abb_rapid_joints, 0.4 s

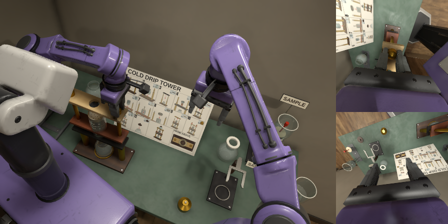R joints 140 39 77 92 1 -136 96, 432 -159 1203, 0 0 -100, -18 98 0, 74. L joints 101 41 110 122 -14 -140 -116, 352 104 1074, 0 1 -100, -97 -25 0, 25. Torso joints 698. Base. Camera 12 -266 1729, 54 29 -79, 59 -80 11
T_ROB_R: MoveAbsJ [139.6,38.6,77.1,92.3,0.7,-136.4,96.4], vmax, fine, tool0;
T_ROB_R: g_MoveTo 73.8;
T_ROB_L: MoveAbsJ [100.5,40.7,110.5,121.8,-14.4,-139.7,-115.5], vmax, fine, tool0;
T_ROB_L: g_MoveTo 25.1;
Set_torso [698.4];
Set_base [0.0,0.0,0.0];

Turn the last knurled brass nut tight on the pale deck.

T_ROB_R: MoveAbsJ [139.7,38.5,77.1,92.3,0.8,-136.4,96.5], vmax, fine, tool0;
T_ROB_L: MoveAbsJ [94.4,39.2,116.7,122.1,-10.6,-147.6,-143.7], vmax, fine, tool0;
T_ROB_L: g_MoveTo 13.9;
